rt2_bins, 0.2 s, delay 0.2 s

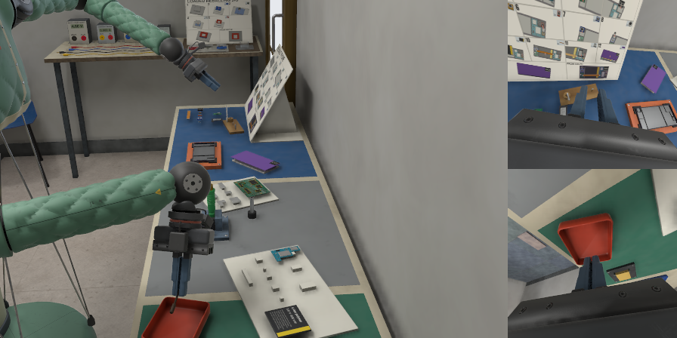R 717 -603 80, -8 -47 -88, 99 -15 0, 3. L 686 507 169, 76 -13 -64, -17 -99 1, 20. Base. Camera 903 -1485 743, -4 91 -42, 100 3 -2

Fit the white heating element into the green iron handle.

0 128 128 128 128 128 128 254 128 139 105 129 129 130 209 128 128 128
